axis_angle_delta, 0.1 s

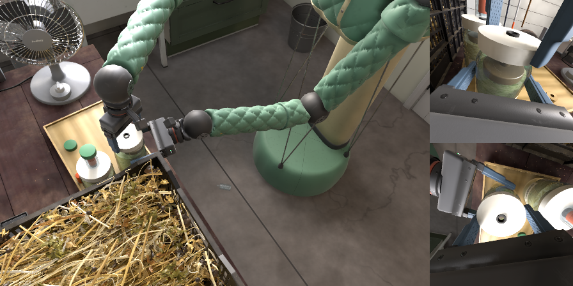R 958 148 948, 0 0 -100, 83 56 0, 87. L 953 148 883, 98 -10 -18, -11 -99 -1, 91. Base. Camera 1039 751 1771, -30 -48 -82, -90 44 6

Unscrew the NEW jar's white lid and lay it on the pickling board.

right position: 0.0 -0.1 0.1; rotation: -0.01 -0.02 1.00 27.3; gripper: 7.4
left position: -0.1 0.0 0.0; rotation: 0.60 0.77 0.22 0.1; gripper: 7.8
base: 0.0 0.0 0.0
